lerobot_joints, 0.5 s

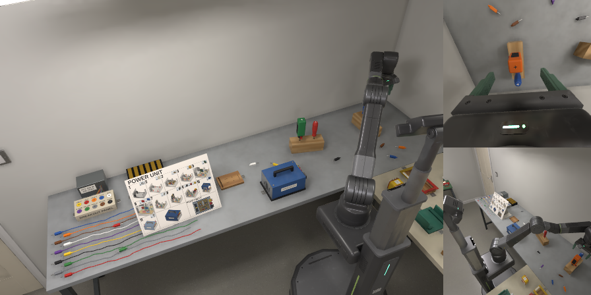R joints 39 56 26 0 98 -38, 564 -484 290, 1 0 -100, 0 100 0, 100. Torso joints 503. Base. Camera -732 833 1470, 71 -20 -67, -33 -94 -8
{"j1.pos": 38.6, "j2.pos": 55.8, "j3.pos": 26.2, "j4.pos": 0.4, "j5.pos": 97.6, "j6.pos": -38.3, "grip.pos": 91, "t1.pos": 502.5, "forward.pos": 0.0, "left.pos": 0.0, "turn_left.pos": 0.0}

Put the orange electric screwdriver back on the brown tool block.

{"j1.pos": 38.4, "j2.pos": 48.7, "j3.pos": 33.3, "j4.pos": 0.3, "j5.pos": 98.0, "j6.pos": -38.2, "grip.pos": 100, "t1.pos": 502.4, "forward.pos": 0.0, "left.pos": 0.2, "turn_left.pos": 0.0}
